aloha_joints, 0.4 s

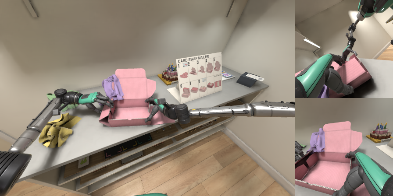R joints 97 52 -119 116 2 -29 144, 523 -46 64, 15 69 -70, 99 -11 10, 96, tips 15 -18 119, 21 113 119, 9 118 118, -14 117 117, -28 108 99. L joints 52 30 -26 53 118 -96 -92, 542 174 80, -6 -66 -75, 8 74 -67, 78, tips 15 0 125, 24 -93 126, 6 -93 125, -10 -40 66, -22 -39 59. Torso joints 230. Base. Head -6 33. Camera 149 -9 489, 75 -9 -66, -10 -99 1
[0.908, 0.530, -0.447, 0.922, 2.052, -1.671, -1.599, 0.81, 0.015, 0.000, 0.125, 0.024, -0.093, 0.126, 0.006, -0.093, 0.125, -0.010, -0.040, 0.066, -0.022, -0.039, 0.059, 1.700, 0.915, -2.072, 2.020, 0.034, -0.505, 2.515, 1.00, 0.015, -0.018, 0.119, 0.021, 0.113, 0.119, 0.009, 0.118, 0.118, -0.014, 0.117, 0.117, -0.028, 0.108, 0.099, 0.230, 0.000, 0.000, 0.000, -0.102, 0.579]

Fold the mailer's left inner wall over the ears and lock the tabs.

[0.911, 0.529, -0.448, 0.917, 2.052, -1.672, -1.600, 0.81, 0.015, 0.000, 0.125, 0.024, -0.093, 0.126, 0.006, -0.093, 0.125, -0.010, -0.040, 0.066, -0.021, -0.039, 0.059, 1.700, 0.910, -2.080, 2.015, 0.054, -0.490, 2.515, 1.00, 0.015, -0.018, 0.119, 0.021, 0.112, 0.120, 0.004, 0.115, 0.120, -0.012, 0.110, 0.120, -0.028, 0.107, 0.100, 0.230, 0.000, 0.000, 0.000, -0.099, 0.579]
